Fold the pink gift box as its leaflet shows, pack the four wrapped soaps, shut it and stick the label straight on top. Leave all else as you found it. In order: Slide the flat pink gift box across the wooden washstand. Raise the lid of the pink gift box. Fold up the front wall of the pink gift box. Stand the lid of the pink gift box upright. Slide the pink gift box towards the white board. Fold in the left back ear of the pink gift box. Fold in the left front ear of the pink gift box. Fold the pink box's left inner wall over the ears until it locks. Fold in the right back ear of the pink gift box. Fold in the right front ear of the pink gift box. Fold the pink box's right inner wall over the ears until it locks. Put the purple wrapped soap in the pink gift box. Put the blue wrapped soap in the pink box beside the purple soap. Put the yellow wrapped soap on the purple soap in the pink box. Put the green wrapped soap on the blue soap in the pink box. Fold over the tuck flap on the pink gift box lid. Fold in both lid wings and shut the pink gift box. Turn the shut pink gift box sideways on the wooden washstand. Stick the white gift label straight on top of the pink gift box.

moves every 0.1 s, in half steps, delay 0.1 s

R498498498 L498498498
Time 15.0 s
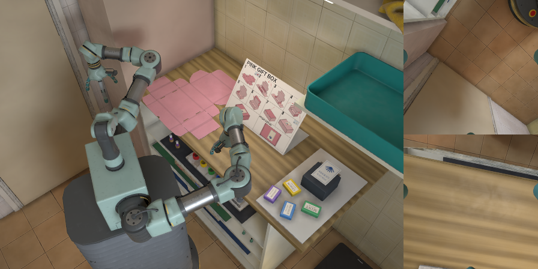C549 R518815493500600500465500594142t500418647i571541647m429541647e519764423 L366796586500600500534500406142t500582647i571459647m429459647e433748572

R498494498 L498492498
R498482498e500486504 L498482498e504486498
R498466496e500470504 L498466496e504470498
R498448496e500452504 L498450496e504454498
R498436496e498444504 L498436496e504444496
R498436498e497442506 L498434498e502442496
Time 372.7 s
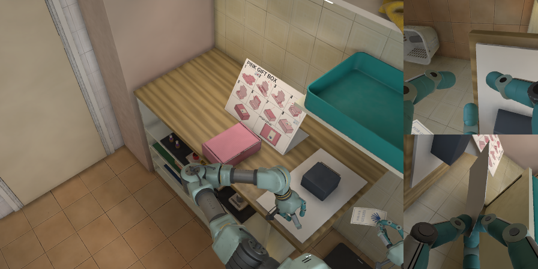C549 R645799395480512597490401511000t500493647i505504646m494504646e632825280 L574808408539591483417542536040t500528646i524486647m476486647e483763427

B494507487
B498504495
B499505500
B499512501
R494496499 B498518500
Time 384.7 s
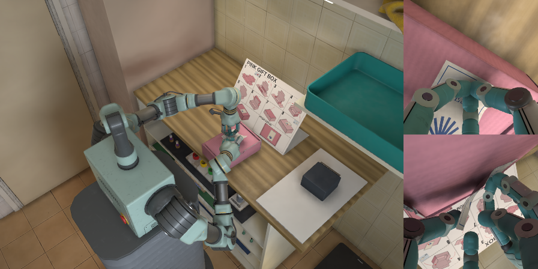C549 R526818514535538585471417549020t500482647i515509647m485509646e504827400 L520826533501600500488500599000t500506646i505497646m495497646e450778535

R500498496t500499500
hold
hold
R500498498
hold
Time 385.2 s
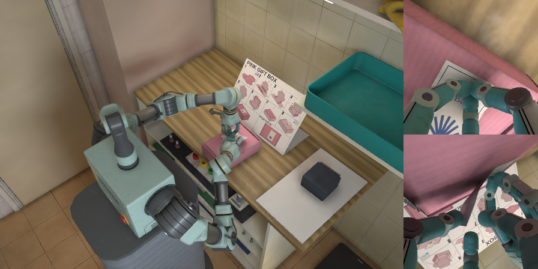C549 R526818513535538585471418549020t500482646i515509647m485509646e504827400 L520826533501600500488500599000t500506646i505497646m495497646e450778535

R500498496
hold
hold
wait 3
R500498500
R500498502
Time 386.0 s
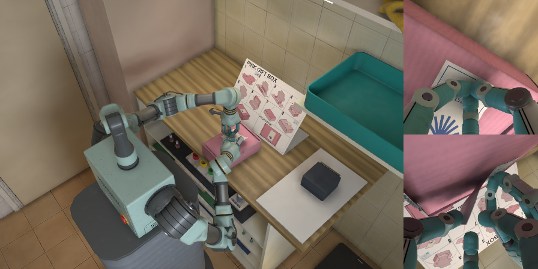C549 R526818513535538585471418549020t500482646i515509647m485509646e504827400 L520826533501600500488500599000t500506646i505497646m495497646e450778535

hold
hold
hold
R500498498
R503498494
R505498490
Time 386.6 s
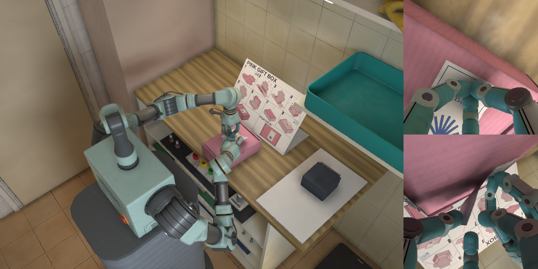C549 R526818513535538585471418549020t500482646i515509647m485509646e504827400 L520826533501600500488500599000t500506646i505497646m495497646e450778535

R509498487t500496500i505502500m496502500
R514494475t500490500i509505500m491505500
R520490460 L494508497
R528484440 L494488497
R535478427 L499468492
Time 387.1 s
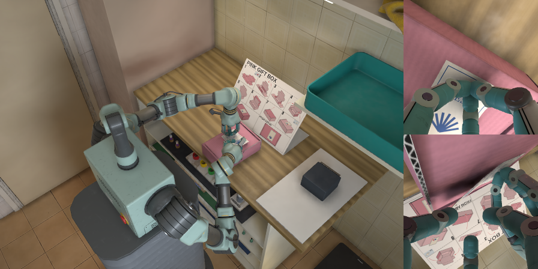C549 R529818509535538585471418549036t500474646i522513647m478513646e506827396 L520826533501600500488500599000t500506646i505497646m495497646e450778535

R538476417 L520462464e529480487
R538472415 L540468436e551486467
R533476423 L538498435
R530480437 L524522462
R518488462 L505536488
